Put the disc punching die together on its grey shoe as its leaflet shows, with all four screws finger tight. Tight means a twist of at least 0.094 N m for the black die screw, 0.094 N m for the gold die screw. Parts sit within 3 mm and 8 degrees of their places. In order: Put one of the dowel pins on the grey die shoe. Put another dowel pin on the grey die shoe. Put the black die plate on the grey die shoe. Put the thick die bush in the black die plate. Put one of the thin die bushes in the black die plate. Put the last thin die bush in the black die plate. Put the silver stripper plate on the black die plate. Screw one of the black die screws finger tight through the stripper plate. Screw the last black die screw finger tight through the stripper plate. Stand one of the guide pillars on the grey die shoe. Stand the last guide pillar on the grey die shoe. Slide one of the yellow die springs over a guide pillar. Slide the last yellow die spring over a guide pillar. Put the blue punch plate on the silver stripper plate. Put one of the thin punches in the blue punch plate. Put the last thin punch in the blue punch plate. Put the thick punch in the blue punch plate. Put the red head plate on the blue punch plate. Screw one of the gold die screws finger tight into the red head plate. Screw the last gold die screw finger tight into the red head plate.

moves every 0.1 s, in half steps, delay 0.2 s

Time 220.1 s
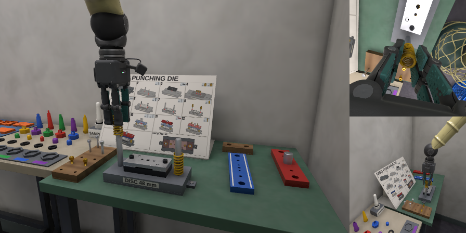C514 R463536393501600501469501405023e452388313

hold
hold
R498510500
R500526500
R500544500
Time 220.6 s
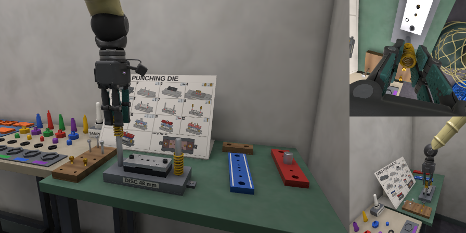C514 R463536393501600501469501405023e452388313

R500556500
R498562500e515524550
R498562500502500500500e517524550
R500552500e509522543
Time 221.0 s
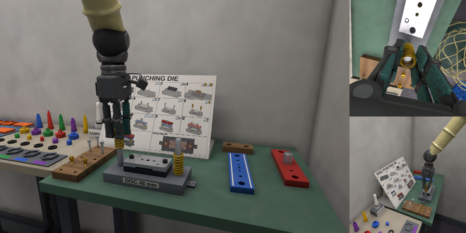C514 R463548393501600501469501405023e454393323

R500538500e504516533
R500522498e502512520
R500512498e501506510
Re502502504
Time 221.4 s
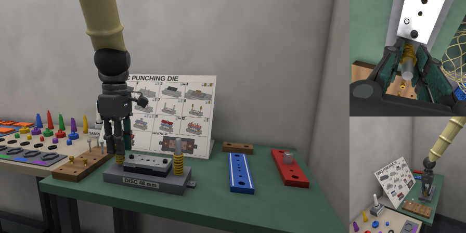C514 R463557393501600502469502405023e455396330

hold
hold
hold
R500500500500500500513
hold
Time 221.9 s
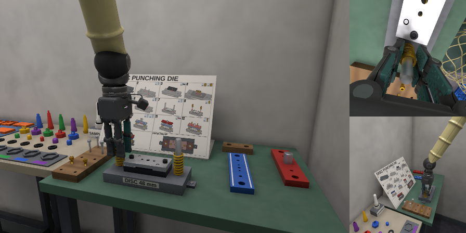C514 R463558393501600502469502405023e455396331

hold
hold
hold
hold
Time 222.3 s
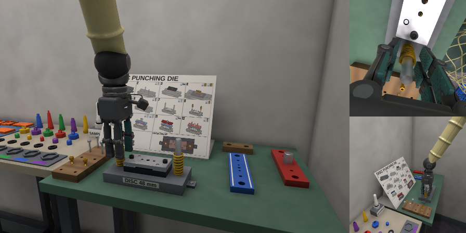C514 R463558393501600502469502405037e455397331

R498488500
R498472500
R500454500
R500442500
R500436500
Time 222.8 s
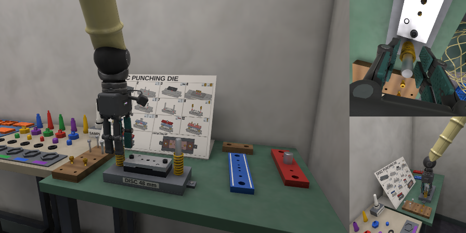C514 R463554393501600502469502405037e455395329

R500434500
R506438499
R516444500498496500500
R536462502498480500500
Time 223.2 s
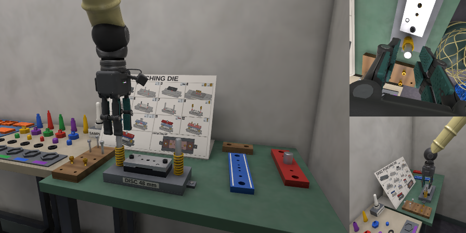C514 R463540393501600502469502405037e453390317

R556482504500464500538e577500480
R580502503500452500500
R598512503500446500500
R602516503498442500500
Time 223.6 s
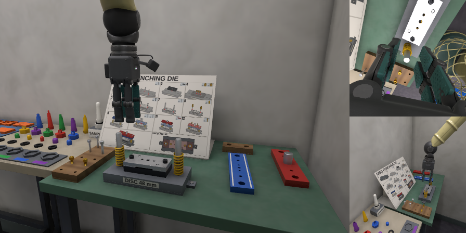C514 R472533393500600502487502401040e461388310

R604516501498440498500e620530491
R606518502500442498500
R608516504500442498500
R604516503500440498500e609542480
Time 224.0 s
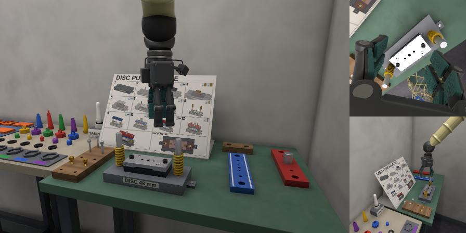C514 R495537393499600501530501405075e487393308

R604516503500440498500e607548475
R606518502500442498500e602552473
R606518502500442496500e596556472
R604516503500440496500e592558472
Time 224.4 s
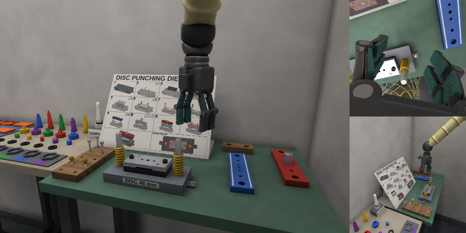C514 R518541393499600500569501427075e512403303

R600518503500442498500e583560473
R586532501500450498500e572560484
R568548501500458496500e559556496
R542562503500476496500e536542516
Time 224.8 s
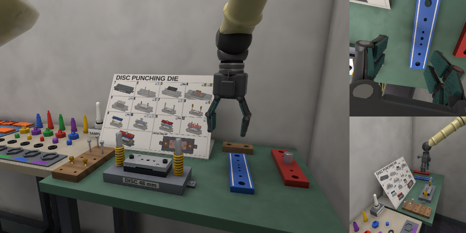C514 R540545393499600500593501463075e533416296

R518568502500492498500e519530530
R504558500e509520531
R500540500e504512523
R498524500e502508514
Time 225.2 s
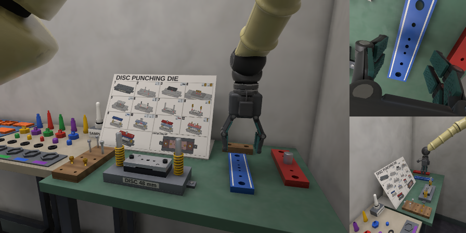C514 R548560394500600500597500478075e543427300

R498512500
hold
hold
hold
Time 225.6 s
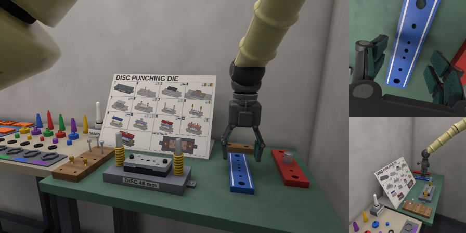C514 R548564393501600500597499477075e543428302

R496508498
R494520497500500502500
R494532497
R498540500
R498536500
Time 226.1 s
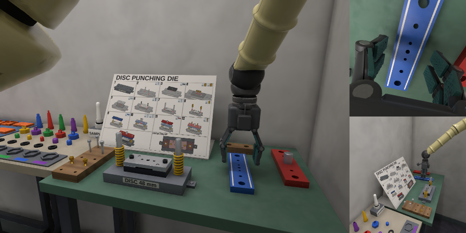C514 R547567393500600500597500477075e544429303

R498528500e507514513
R498516500e505512507
R500508500e504506504
R500502500e500502502
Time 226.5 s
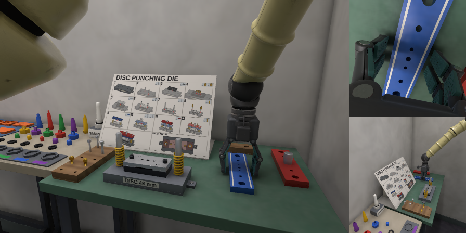C514 R547574393500600500597500477075e545432307

R498500500e500500502
hold
hold
R498498500500500500460
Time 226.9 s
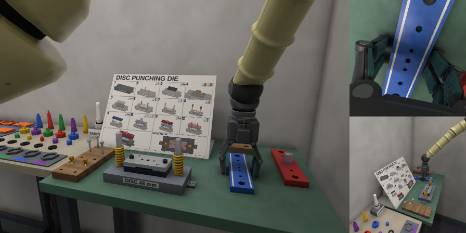C514 R547575393500600500597500477075e545433307

R498498500500500500460
R500498500500500500460
R500500500500500500460
R498500500500500500490
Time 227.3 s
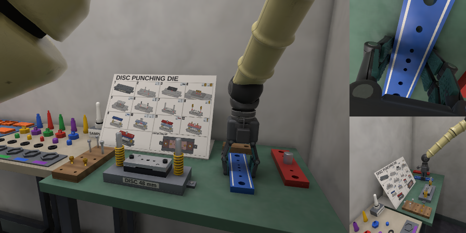C514 R547575393500600500597500477056e545433307

R498500500500500500490
R498500500500500500490
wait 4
R500488500
R500470500
R498438502e494478467
R496410500e489468455
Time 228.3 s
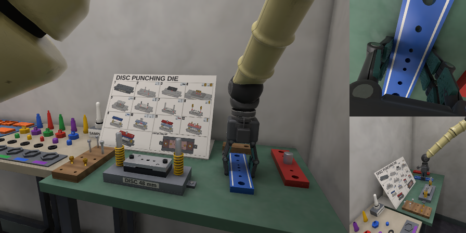C514 R548575393500600500597500477056e545432307

R494396499e483462450
R490398497e481462454
R480420498500492500500e486472464
R470444497500484500500e491482475
